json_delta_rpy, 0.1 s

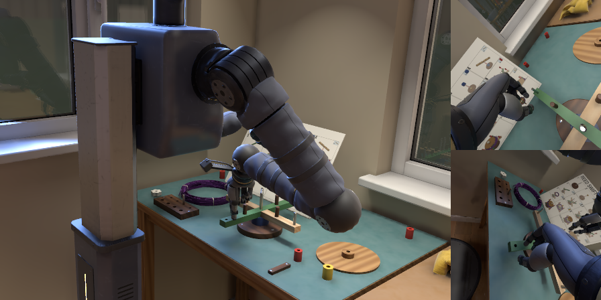R 281 12 93, 0 0 -100, 58 81 0, 13, tips 15 29 124, 14 70 126, 6 43 74, -10 40 66, -21 40 59. L 514 57 138, 0 0 -100, -90 44 0, 8, tips 15 -31 124, 16 -63 125, 7 -44 75, -10 -41 66, -21 -39 59. Base. Camera -589 -953 658, 63 73 -28, 76 -64 4

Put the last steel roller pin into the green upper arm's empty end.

{"right": {"position": {"x": 6.5, "y": 0.1, "z": 12.4}, "rotation": {"roll": 0.1, "pitch": -0.1, "yaw": -0.5}, "grip": 0.10, "index": {"index_x": 0.4, "index_y": -1.3, "index_z": -0.4}}, "left": {"position": {"x": -15.9, "y": 16.3, "z": 0.6}, "rotation": {"roll": 0.2, "pitch": 0.2, "yaw": 0.6}, "grip": 0.07}}
